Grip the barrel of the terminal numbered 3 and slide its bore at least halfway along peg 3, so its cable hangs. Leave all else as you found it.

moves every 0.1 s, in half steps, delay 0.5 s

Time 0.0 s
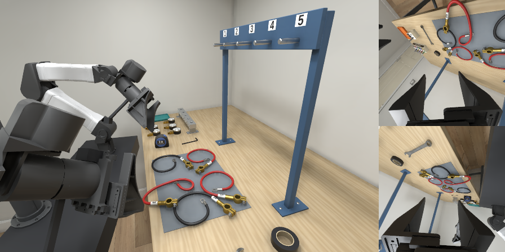C523 R465571322544559567411520541075 L463565394567558454507557582075

hold
L501506498501500504500
L504518491504500507493
L509530481509502512500
L516538469516504514493
L521552461522506519500
L523564454529506523492
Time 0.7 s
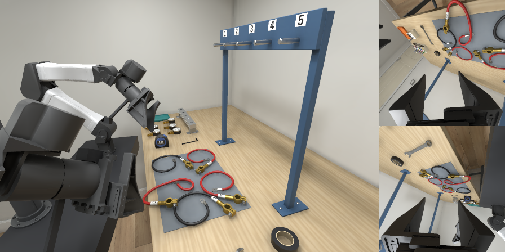C523 R465571322544559567411520541075 L463565393567558454508557582075

L528574449532506526500
L534576441536506525493
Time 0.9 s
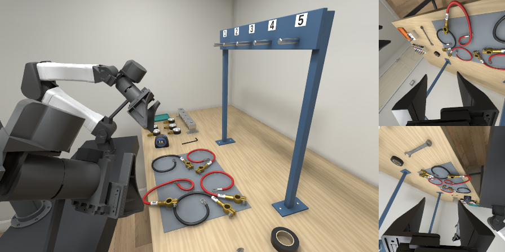C523 R465571322544559567411520541075 L463567392564561453507556582068

L536578441536506525500
L532580442536506527493
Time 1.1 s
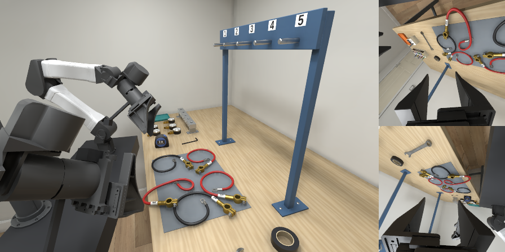C523 R465571322544559567411520541075 L462571388558566453508553584061

L528580443536506527500
L524580444537508529495
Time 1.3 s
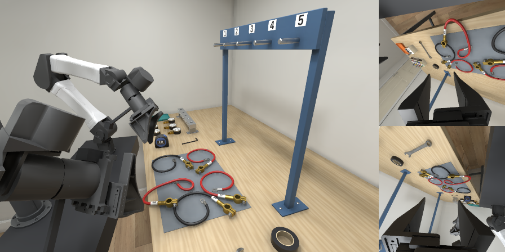C523 R465571322544559567411520541075 L462576385552573455507549587053

L520574445535508528500
L514568451533508528500
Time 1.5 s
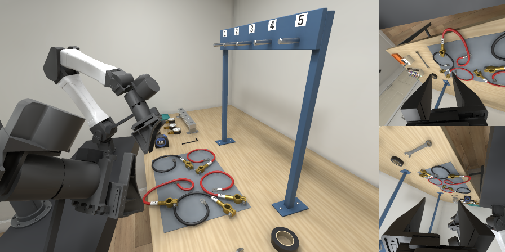C523 R465571322544559567411520541075 L463584379540583461507540591046

L506556463527506524500
L500544477522504519500
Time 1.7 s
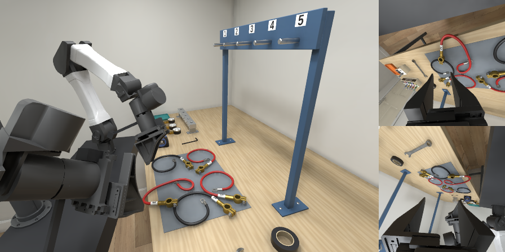C523 R465571322544559567411520541075 L464591375531590468507532595039

L497530488516502514500
L495516497511500509497
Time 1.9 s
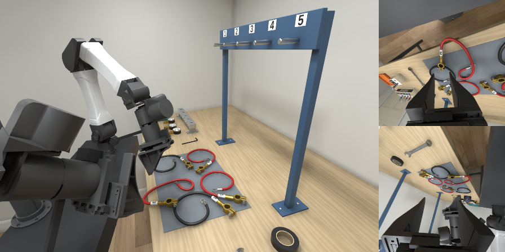C523 R465571322544559567411520541075 L466597370523594474509524597034

L498508501507500504497
L500502500505500503497
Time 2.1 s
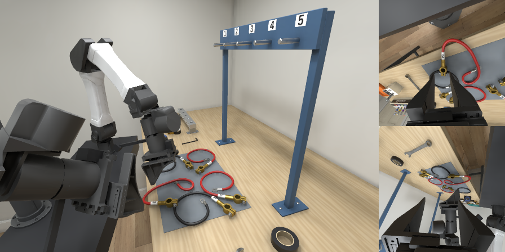C523 R465571322544559567411520541075 L467602365516597480510518598034

hold
hold
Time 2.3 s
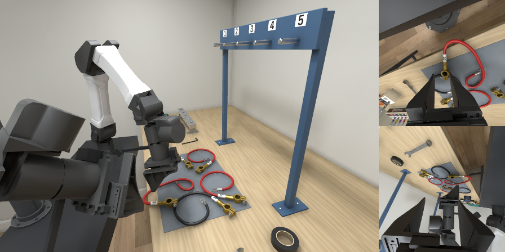C523 R465571322544559567411520541075 L467605364512598484511515598034

hold
hold
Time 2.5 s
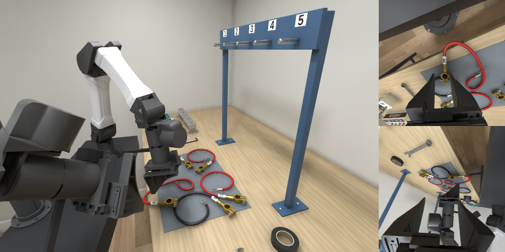C523 R465571322544559567411520541075 L467606364510598485511513599031

L500516500501502502500
L502530501501502502497
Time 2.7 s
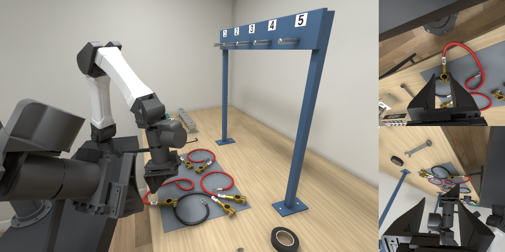C523 R465571322544559567411520541075 L467606364510598486511513599031

L507548504499504502500
L510562506
L508568506
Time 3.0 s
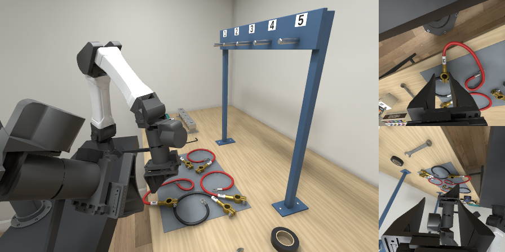C523 R465571322544559567411520541075 L467605364510598486511513599031

L507568504
L506560500
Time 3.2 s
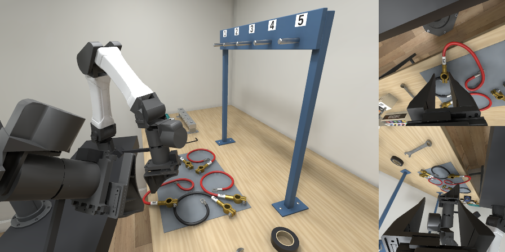C523 R465571322544559567411520541075 L467606364510599486511513599031

L505554496496502499500
L503546495
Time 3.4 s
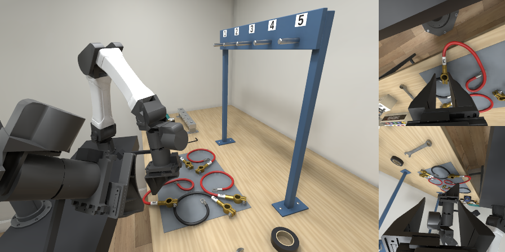C523 R465571322544559567411520541075 L467609364510599486511513599028

L501538498
L501528498
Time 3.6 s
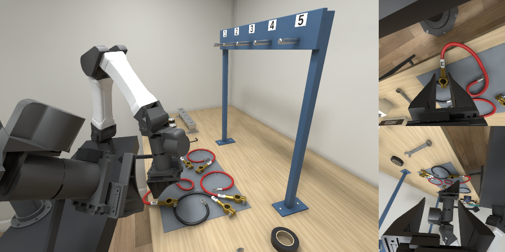C523 R465571322544559567411520541075 L468614365509599487511512599028

hold
hold
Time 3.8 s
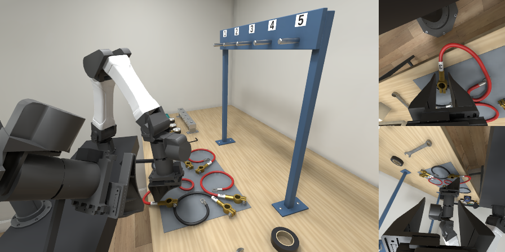C523 R465571322544559567411520541075 L468617365509599486511513599028

hold
L495512504501502504472
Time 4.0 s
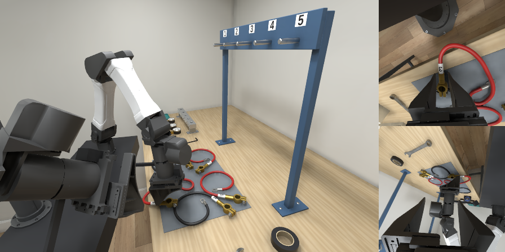C523 R465571322544559567411520541075 L468620365509599486511513598028

hold
hold
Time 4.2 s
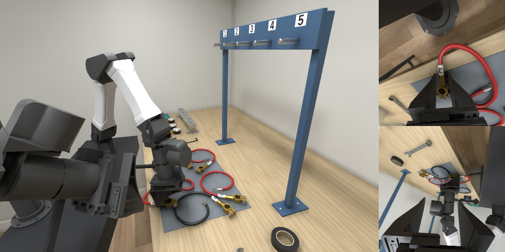C523 R465571322544559567411520541075 L469621364510598485512514598028

hold
L497506503501500502500
